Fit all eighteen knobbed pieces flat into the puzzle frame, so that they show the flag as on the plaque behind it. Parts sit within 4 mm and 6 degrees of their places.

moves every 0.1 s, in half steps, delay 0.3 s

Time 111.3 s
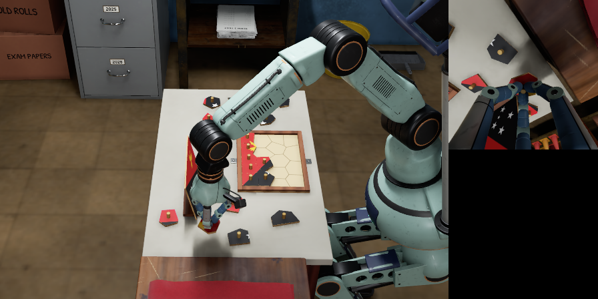C541 R498778504499600500405500468004t500490646i509505646m491505646e566678540

R542500580502536499500
R540500579502536499500
R538498579500536500500
R538498579500534500500
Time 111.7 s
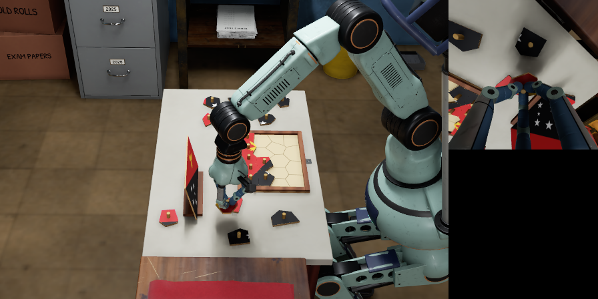C541 R508778521500600500400500495004t500490646i509505646m491505646e575669549

R536500580501534497500
R534500581501536497500
R535500583502536499500
R535500583502536499500
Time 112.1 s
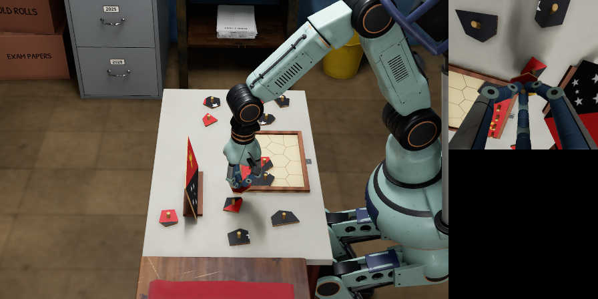C541 R517778538500600499402500521004t500490646i509505646m491505646e583663556

R532500582502536499500
R532500582502536499500
R532500582502534499500
R529500579500532500500
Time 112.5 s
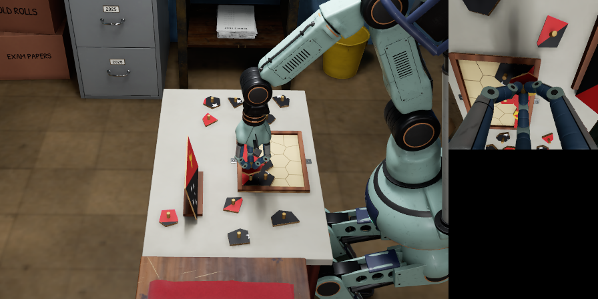C541 R524778556500600500412500547004t500490646i509505646m491505646e590660561

R525500570500530500500
R520504555502524499500
R516516541502518499500
R510526528502512499500
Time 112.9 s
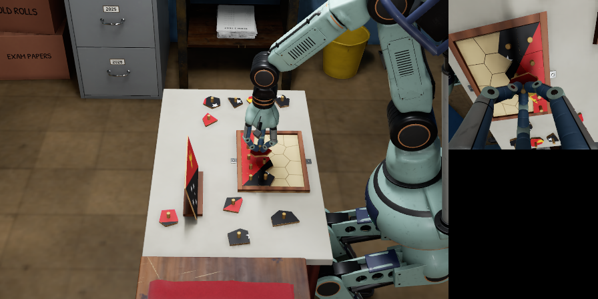C541 R530778571500600499425501566004t500490646i509505646m491505646e595658563

R505528515502506499500
R502526505
R501520502
R500512500
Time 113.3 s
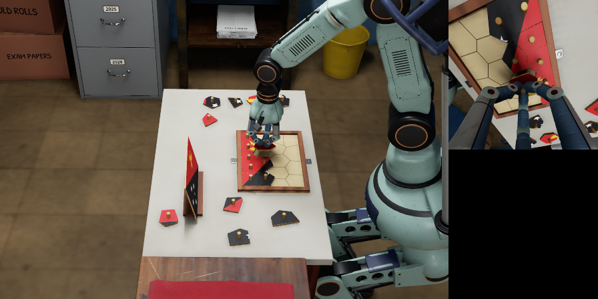C541 R534782581501600500435501576004t500490646i509505646m491505646e595658564

hold
hold
hold
hold
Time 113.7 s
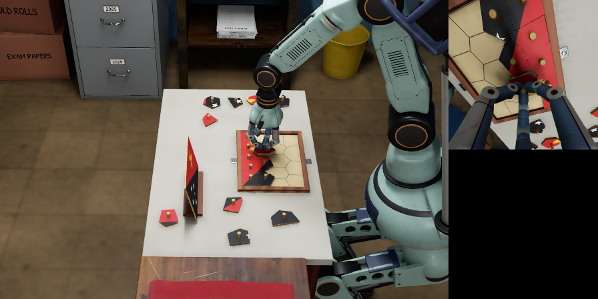C541 R534785582501600500436500576004t500490646i509505646m491505646e591659565

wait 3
R500504500500498500500
R500508500500496500500
R500508500t500513493i485491491m517492490
R500508500
R497508499
R497506497
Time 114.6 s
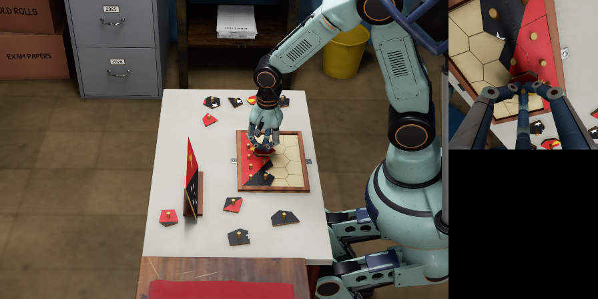C541 R534786582501600500434500575004t500490646i509505646m491505646e591660565

R497504497
R497504499
hold
hold
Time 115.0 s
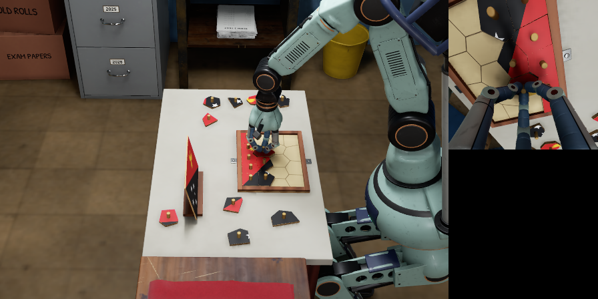C541 R534788582501600500434500575004t500490646i509506646m492506646e589660565

Rt500509495i488493493m512493493
Rt500503498i496497498m504498498
Rt500499500i501500500m499501500
Rt500497500i503502500m497502500
Rt500495500i504503500m496503500
Rt500494500i505503500m495503500
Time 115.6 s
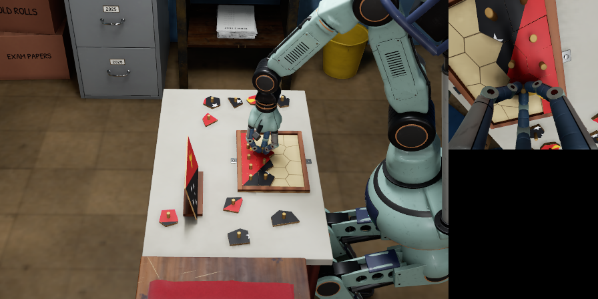C541 R533788581501600500434500575005t500489646i509506647m491506647e589660565

Rt500496500i503502500m496501500
Ri502501500m498500500
R500498500
R500488500
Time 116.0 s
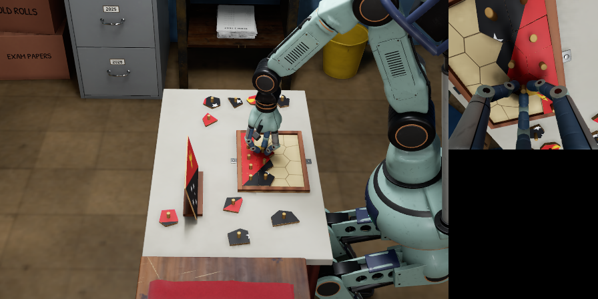C541 R533788581501600500434500575016t500484646i514508646m487509646e589660565

R500474500
R500464509500502500500
R500460520500504500500
R498466540500508500500
R498474560500514500500
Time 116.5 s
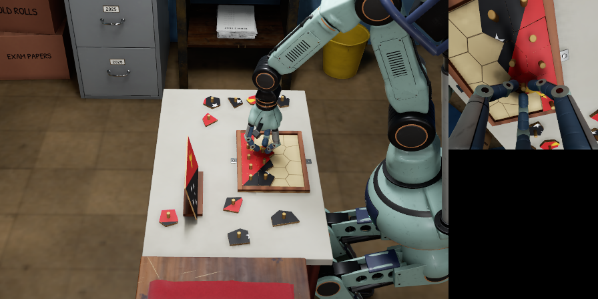C541 R533785581501600500434500575018t500483646i515509646m486509646e591660565

R499488580500518500500
R498496593500522500500
R497500600502524499500
R499500601502524499500
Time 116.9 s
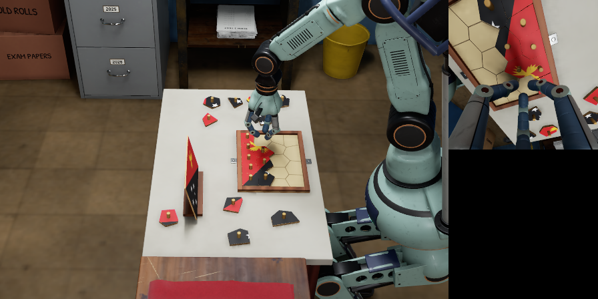C541 R533778590500600500439500579018t500483646i515509646m486509646e594658565

R499500601502522499500
R499502601502522499500
R499502599502524499500
R497500596503522501500
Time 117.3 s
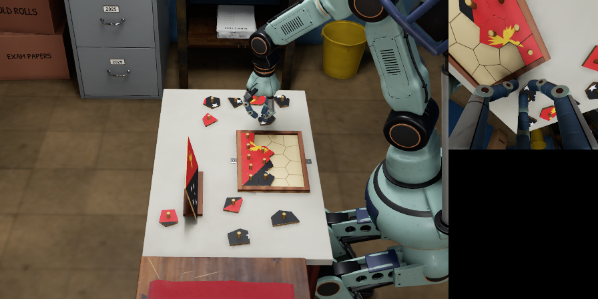C541 R533778610500600499453501588018t500483646i515509646m486509646e589661571

R498502589503520501500
R499506575500518500500
R500514559500514500500
R501518541502508499500
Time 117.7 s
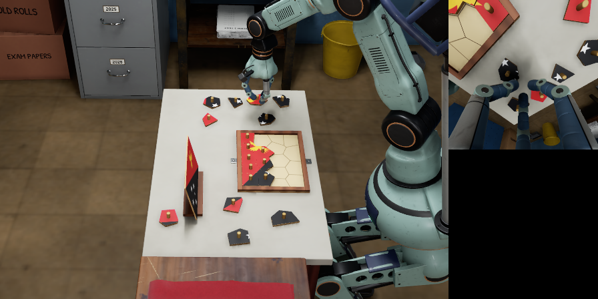C541 R533778632501600499469501595018t500483646i515509646m486509646e583666581

R499514522502506499500
R499508512
R500504504
hold
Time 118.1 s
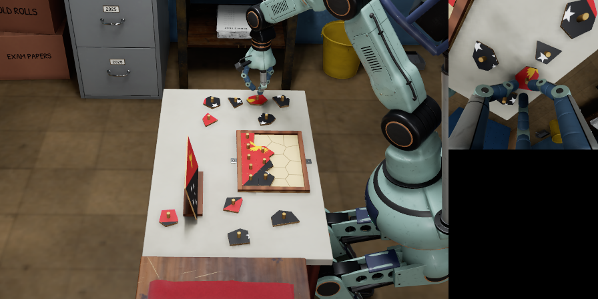C541 R533780645501600499479501598018t500483646i515509646m486509646e579670589

hold
hold
hold
hold
hold
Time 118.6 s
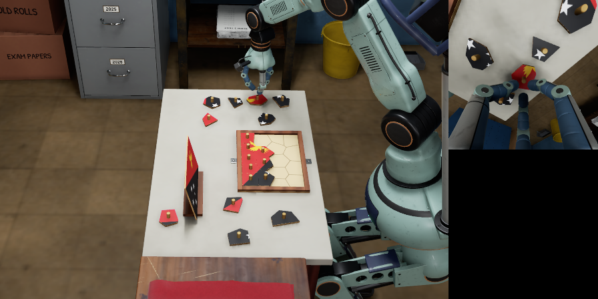C541 R532781647501600500481501598018t500483646i515509646m486509646e578671590

R498512501
R498522501
R498528501
R500530500
R500524500
R500516500501500502500
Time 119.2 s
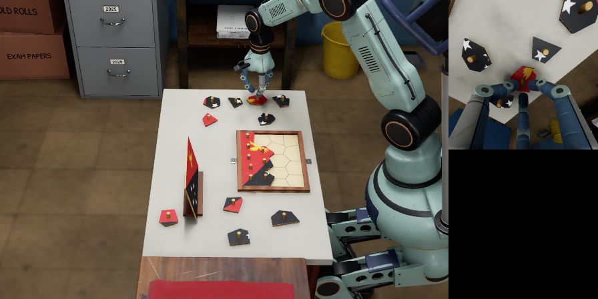C541 R532784647501600500481500598018t500483646i515509646m486509646e577672591

hold
hold
hold
Rt500504500i496497500m504498500
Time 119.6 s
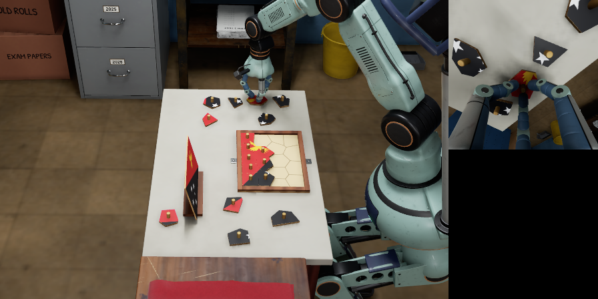C541 R532789647500600500481500598018t500483646i515509646m486509646e576674593

hold
R500502500t500504500i496497500m504497500
Rt500504500i496497500m504497500
Rt500504500i496498500m504497500
Rt500502500i497499500m501500500
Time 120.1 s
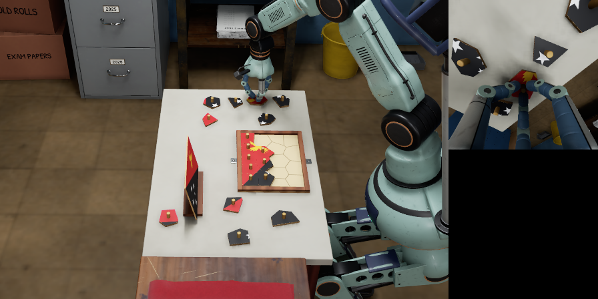C541 R532789647500600500481500598011t500486646i512507647m489507647e576674593

Rt500504498i494497496m506496496
Rt500509495i488493492m512493492
Rt500512493i484491489m517490489
hold
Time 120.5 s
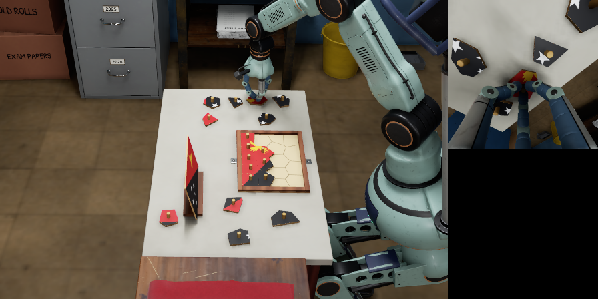C541 R532789647500600500481500598007t500488647i510506647m490506647e576674593

R500492500m516491490
R500480500
R502468495500498500500
R501460487500492500500
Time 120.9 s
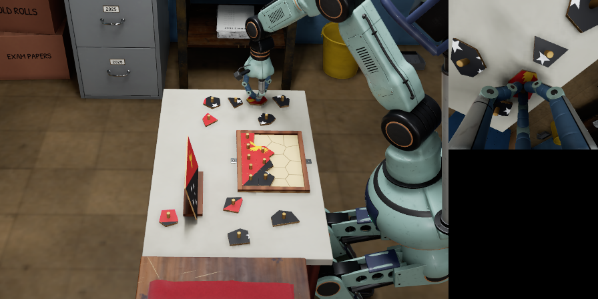C541 R532789647500600500481500598004t500490646i509505646m491505646e576674593

R500458471500482500500
R501464453500472500500
R504476435499462498500
R502490418499452498500
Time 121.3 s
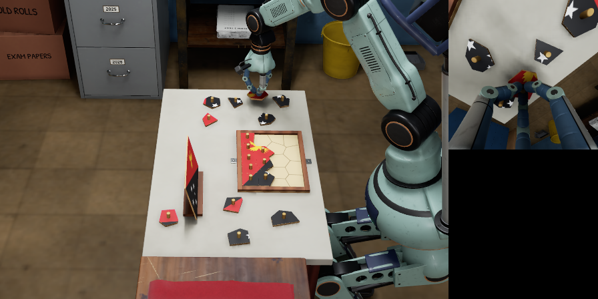C541 R532783646500600500478500598004t500490646i509505646m491505646e578671590

R503498409500446500500
R502500407500446500500
R503500404497444499500
R502500407497444499500
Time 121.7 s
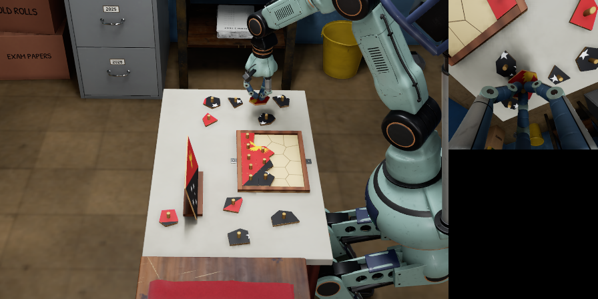C541 R533778630501600500448500585004t500490646i509505646m491505646e583666581

R503500413498448501500
R502500422498456501500
R503506437499464498500
R501516453499472498500
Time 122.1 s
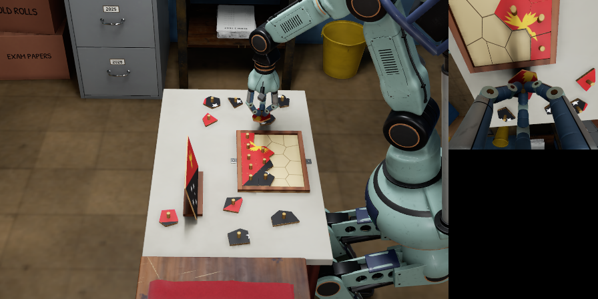C541 R533778612501600500420500560004t500490646i509505646m491505646e589661571

R499524470498482501500
R502528484498490501500
R501526493
R501520497
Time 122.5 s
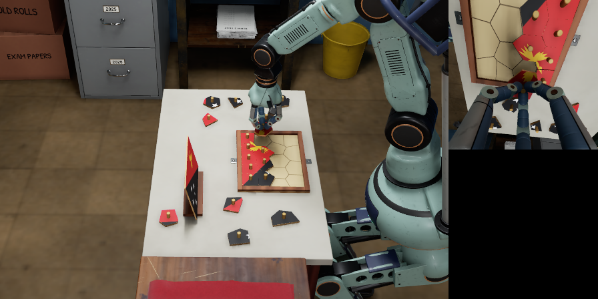C541 R534780597501600501406500534004t500490646i509505646m491505646e592659567

R500512500
hold
hold
R498500501
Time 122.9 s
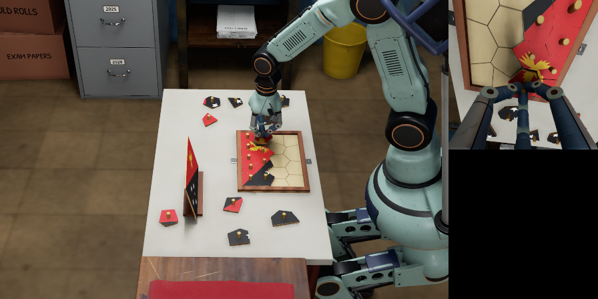C541 R534785595500600500405500531004t500490646i509505646m491505646e589661568

hold
R500500500
hold
hold
hold
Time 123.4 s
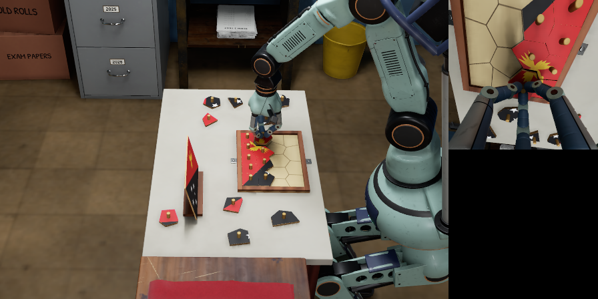C541 R534785595500600500405500531004t500490646i509505646m491505646e589661568

R500504500500498500500
R500506500
R500508500500498500500
R498508501
R498508501
R496506502i485491490m516492490
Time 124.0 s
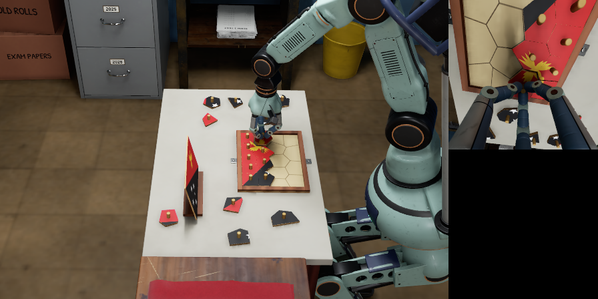C541 R534786595500600500405500530004t500490646i509505646m491505646e588661568

R498504501
R498504501
hold
hold
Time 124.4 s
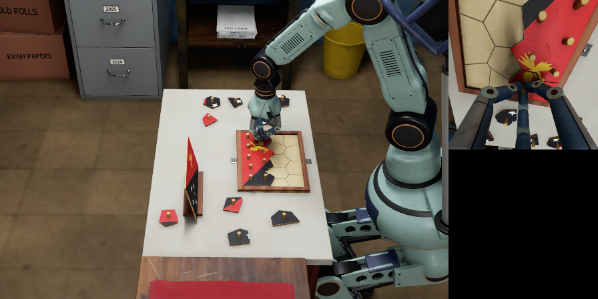C541 R533788596500600500405500530004t500490646i509505646m492505646e587662569

Rt500508495i489493493m512494493
Rt500503499i496498498m504498498
Rt500499500i501501500m499501500
Rt500497500i503502500m497502500
Rt500496500i504502500m496502500
hold
Ri502502500m497502500
Rt500499500
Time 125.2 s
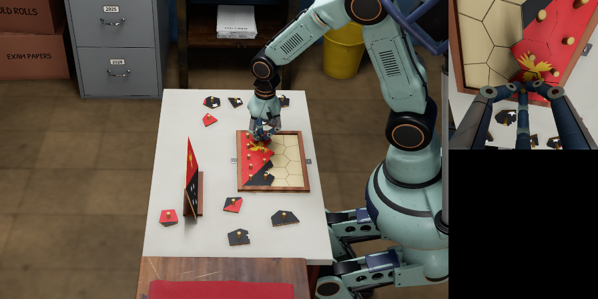C541 R533788596500600500405500530008t500487646i511506646m490506646e587662569

R500498500t500499500i501501500
R500488500t500499500
R500474500
R497464508
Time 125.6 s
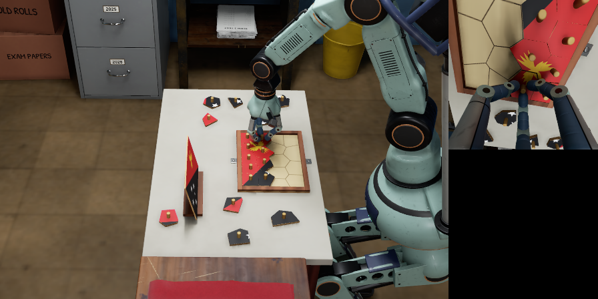C541 R533788596500600500405500530016t500484646i514508646m486508646e586662569

R493460519500498500500
R487466534500496500500
R479474551500494500500
R472488570500492500500
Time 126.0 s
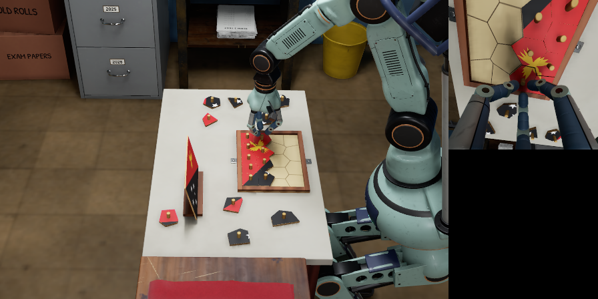C541 R533782597500600500405500530017t500484646i514508646m486508646e589660568

R469498582500492500500
R467500587500492500500
R466500590502492499500
R467502587502490499500
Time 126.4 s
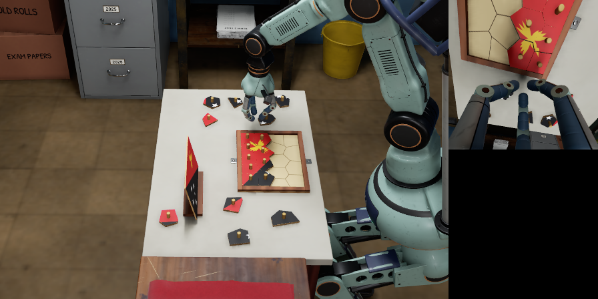C541 R528778609500600500403500525017t500484646i514508646m486508646e587662571

R469502586503490501500
R472502579501492502500
R475506566500494500500
R479514551502496499500
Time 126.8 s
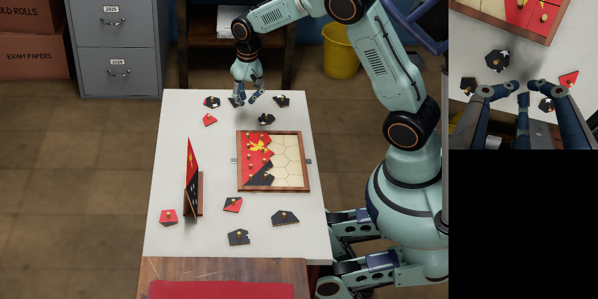C541 R521778629501600499402501518017t500484646i514508646m486508646e578668581

R485518535503496501500
R491514519
R496508511
R498504505
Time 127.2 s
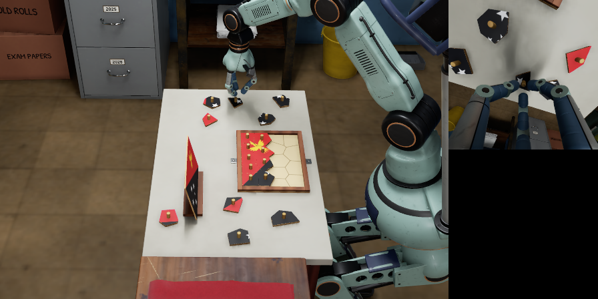C541 R516780642501600500401501514017t500484646i514508646m486508646e572675590

hold
hold
hold
hold
